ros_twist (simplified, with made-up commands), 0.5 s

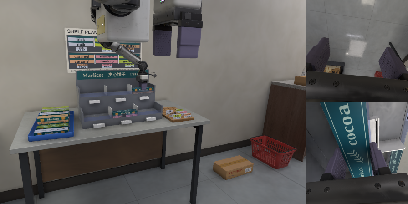R -302 -528 220, -1 0 -100, -4 100 0, 45. L 48 622 525, 0 0 -100, 0 -100 0, 94. Base. Camera 245 996 529, -37 -89 -25, -92 38 3

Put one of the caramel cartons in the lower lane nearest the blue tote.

right_twist: {linear: {x: 0.000, y: 0.000, z: 0.027}, angular: {x: 0.00, y: 0.00, z: 0.00}}
right_gripper: {position: 0.058}
left_twist: {linear: {x: 0.000, y: 0.000, z: 0.000}, angular: {x: 0.00, y: 0.00, z: 0.00}}
left_gripper: {position: 0.094}
cmd_vel: {linear: {x: 0.000, y: 0.000}, angular: {z: 0.000}}
